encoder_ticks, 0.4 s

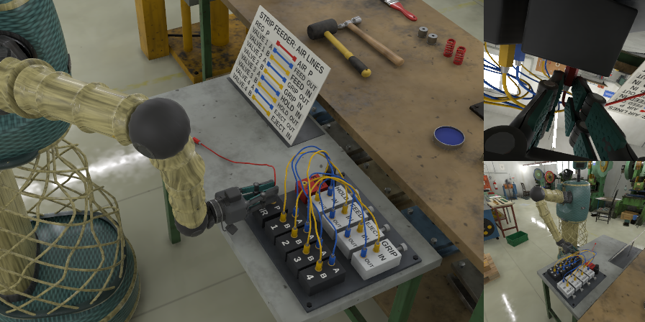R joints 113 44 4 119 -54 79 -21, 701 -354 836, 95 30 -2, -30 95 0, 14. Torso joints 635. Base. Camera 431 -1489 2052, 12 72 -69, 99 -16 0
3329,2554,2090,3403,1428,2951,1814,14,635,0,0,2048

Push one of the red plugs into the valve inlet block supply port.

3316,2551,2093,3396,1429,2951,1817,0,635,0,0,2048
